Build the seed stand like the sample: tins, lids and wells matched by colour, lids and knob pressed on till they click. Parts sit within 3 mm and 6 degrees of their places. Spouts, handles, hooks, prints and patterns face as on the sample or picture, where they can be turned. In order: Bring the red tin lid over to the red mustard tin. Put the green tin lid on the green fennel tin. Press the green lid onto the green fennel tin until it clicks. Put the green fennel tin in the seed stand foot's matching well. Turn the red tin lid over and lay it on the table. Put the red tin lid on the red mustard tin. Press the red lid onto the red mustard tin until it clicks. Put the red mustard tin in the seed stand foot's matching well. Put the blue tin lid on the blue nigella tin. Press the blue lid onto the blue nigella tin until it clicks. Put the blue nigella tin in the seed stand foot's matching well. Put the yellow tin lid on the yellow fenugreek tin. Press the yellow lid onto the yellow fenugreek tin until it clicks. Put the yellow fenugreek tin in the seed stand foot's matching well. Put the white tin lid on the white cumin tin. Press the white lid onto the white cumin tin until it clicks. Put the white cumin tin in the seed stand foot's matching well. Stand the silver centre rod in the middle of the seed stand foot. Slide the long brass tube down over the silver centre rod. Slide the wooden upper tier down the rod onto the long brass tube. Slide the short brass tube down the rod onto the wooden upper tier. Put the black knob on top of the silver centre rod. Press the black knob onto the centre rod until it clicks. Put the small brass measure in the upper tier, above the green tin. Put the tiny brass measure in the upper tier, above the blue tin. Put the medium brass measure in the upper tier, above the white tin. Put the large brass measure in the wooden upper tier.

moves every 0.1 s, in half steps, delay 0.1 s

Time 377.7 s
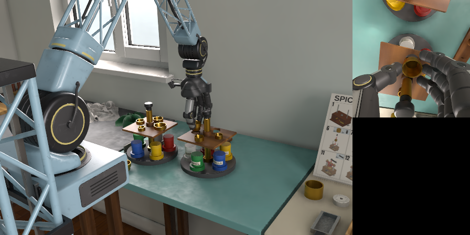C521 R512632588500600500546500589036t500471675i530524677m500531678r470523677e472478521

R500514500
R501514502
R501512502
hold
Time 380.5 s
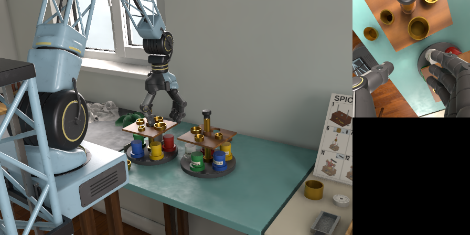C521 R477625584500600501596500529072t500452676i530547678m500547678r470546678e442466518

R390522483500570500500
R392534483499570498500
R402548486498562501500
R417564489498552501500
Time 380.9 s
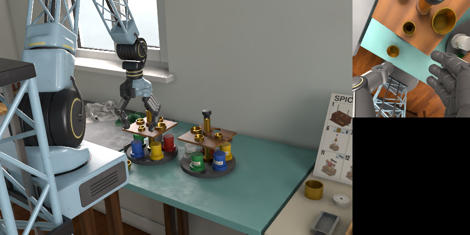C521 R457629580501600501599499486072t500452676i530547678m500547678r470546678e430466519

R441578490500540500500
R458588492500528500500
R476594496501516502500
R492592499
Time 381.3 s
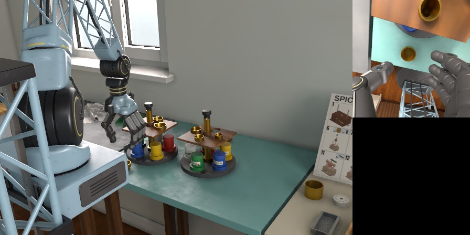C521 R444645579501600500590499457072t500452676i530547678m500547678r470546678e421473530

R497570500501502502500
R499542498
R500516500
R502504499
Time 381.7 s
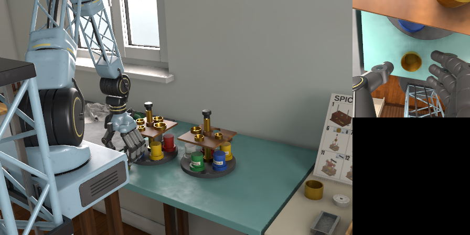C521 R442660578500600500589500454072t500452676i530547678m500547678r470546678e425482541

hold
hold
R500516500t500502500i500498500m500498500r500498500
R500532500t500506500i500494500m500494500r500494500
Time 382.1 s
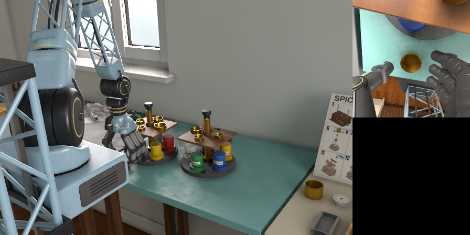C521 R442660578500600500589500454072t500452676i530547678m500547678r470546678e425483541

R500532500t500509500i500491500m500491500r500491500
R500518500t500511500i500489500m500489500r500489500
R499506498t500512500i500488500m500488500r500488500
Rt500501500i500499500m500499500r500499500
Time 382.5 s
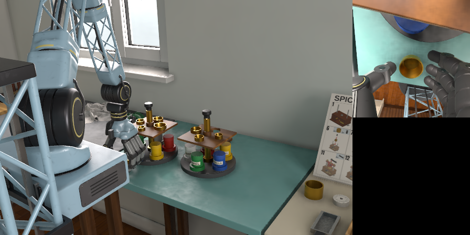C521 R442666578500600500589500454057t500459676i530539678m500539678r470539678e427487545

Rt500505499i500497499m500497499r500498499
Rt500501500i500498500m500499500r500498500
Rt500501500i500499500m500499500r500499500
R500498500t500503500i500498500m500498500r500498500
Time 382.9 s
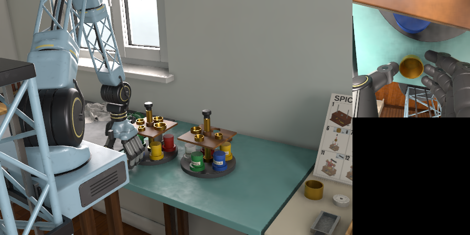C521 R442666578500600500589500454047t500464675i530534678m500535678r470534678e427487545

R503484500t500506498i500498499m500497499r500498499
R503464500t500507498i500497499m500496499
R505434503t500507498i500496499m500494499r500496499
R509410505t500506499r500497500
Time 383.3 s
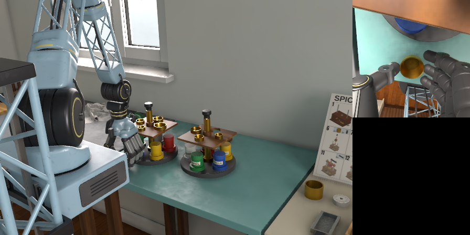C521 R443663579500600500589500454045t500466675i530531677m500535678r470532677e426484543

R519388511
R530376515499498498500m500492498
R542374521i500499500r500499500
R550376524
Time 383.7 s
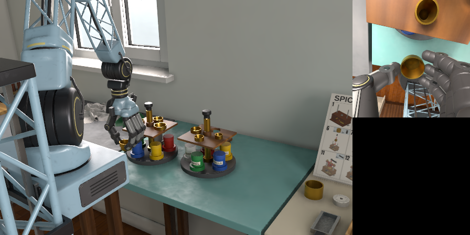C521 R446641580500600501589500454044t500468675i530529677m500535678r470529677e422471528

R558382528498498501500i500499500
R566386529
R575392530499498498500
R583396531499496498500
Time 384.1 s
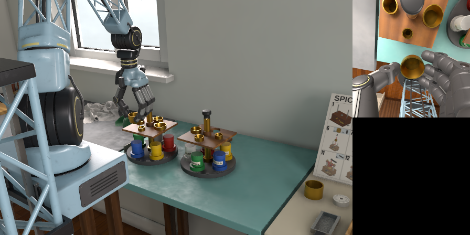C521 R457617585500600500589501455044t500467675i530528677m500535678r470528677e424463514

R589402529
R597408525500498500500
R601414522500498500500
R606418518500496500500
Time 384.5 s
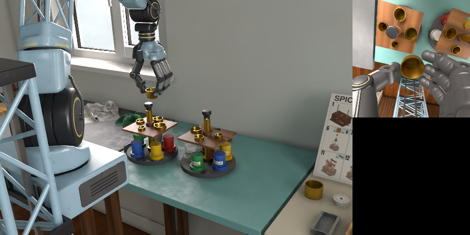C521 R475596591500600500590500457044t500467675i530528677m500535678r470528677e429460509

R612428513
R617438509500496500500
R621454501
R620470497499496498500
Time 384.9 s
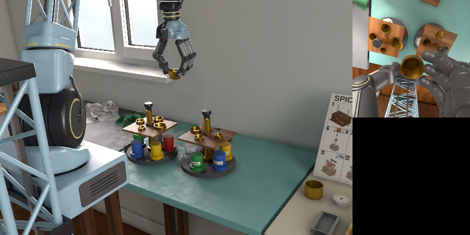C521 R498581594500600500591500459044t500467675i530528677m500535678r470528677e436461510

R608496491
R591522489
R571556490502498499500
R557582491
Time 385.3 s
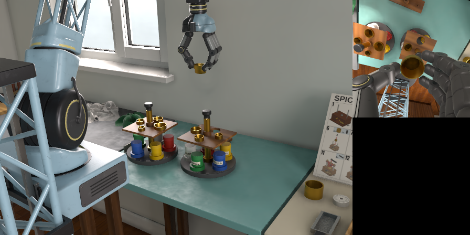C521 R520579593500600499592500461044t500467675i530528677m500535678r470528677e446466516

R539610492
R525624493
R513634494
R506632498
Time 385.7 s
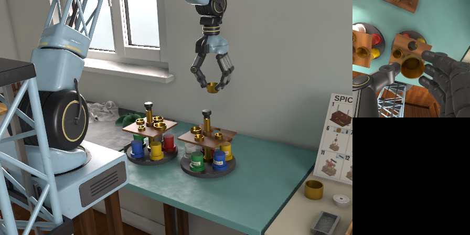C521 R529599591500600500592500462044t500467675i530528677m500535678r470528677e454473524

R502622499
R500602500
R499576498
R499550498
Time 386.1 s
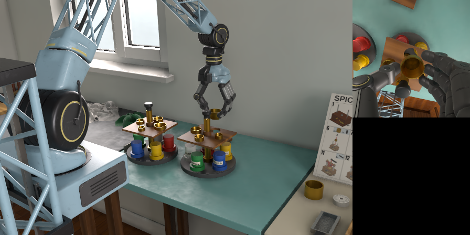C521 R531624591500600500592500462044t500467675i530528677m500535678r470528677e461483534

R500524500
R498508501
hold
hold
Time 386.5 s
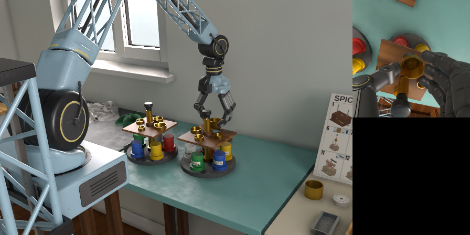C521 R531631591500600500592500462044t500467675i530528677m500535678r470528677e463486536

R497500500
R497504500
R497508500
R497512500
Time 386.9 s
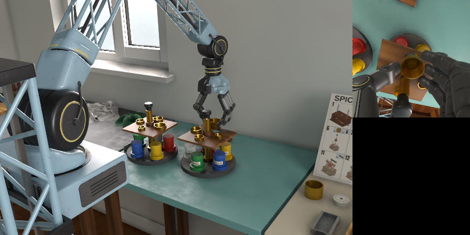C521 R530632591501600500592499462044t500467675i530528677m500535678r470528677e462486536

R500514500
R500514500
R502514499
R500512497
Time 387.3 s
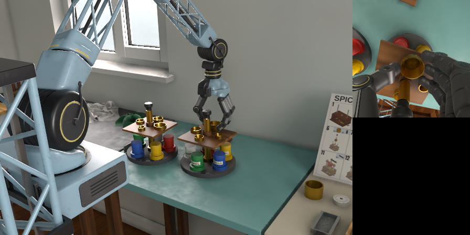C521 R530635591500600500592500462044t500467675i530528677m500535678r470528677e463487537

hold
R500502500
hold
hold
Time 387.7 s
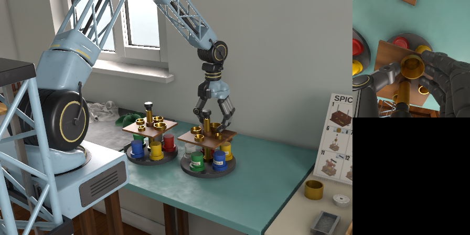C521 R530636591501600500592500462044t500467675i530528677m500535678r470528677e464488538

R500502500t500504500m500494499
R500504500t500501500m500498500
R500504500t500499500m500501500
R500504500i500501500r500501500
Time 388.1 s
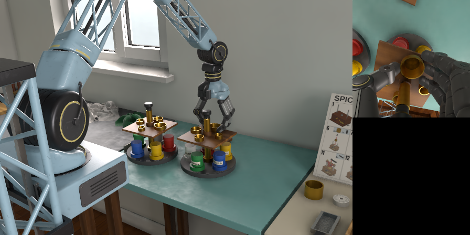C521 R530637591501600500592499462045t500467675i530528677m500535678r470528677e464488538

Ri500502500m500501500r500502500
Rt500499500m500501500
Rt500497500i500504500m500503500r500504500
R502496499t500493500i500509501m500506500r500509501
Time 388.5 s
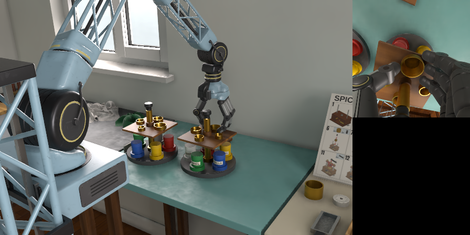C521 R530637591501600500592499462048t500466675i530529677m500537678r470530677e464489538

R500486497t500489500i500513501m500509500r500512501
R499468498m500506500r500511501
R493440495
R487412490i500503500m500499500
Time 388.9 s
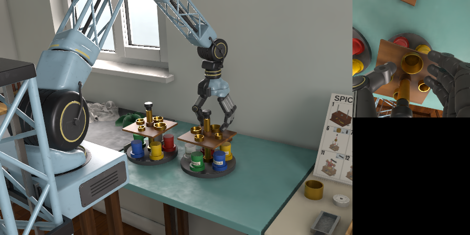C521 R530633590501600500592499462064t500457675i530541678m500544678r470541678e463487537

R479390481m500499500
R473382475
R475388474498500501500
R475402479
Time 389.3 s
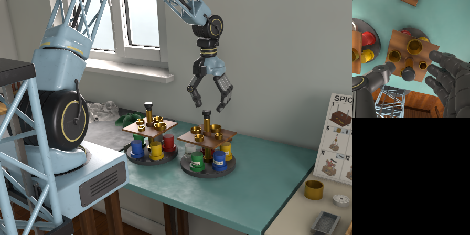C521 R525611586501600501592499462065t500455675i530543678m500544678r470543678e455475526

R485428484
R491456492
R496482498
R498494501
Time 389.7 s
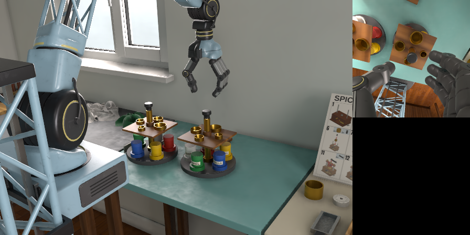C521 R522598584500600500592500462065t500455675i530543678m500544678r470543678e450467517

hold
hold
hold
hold
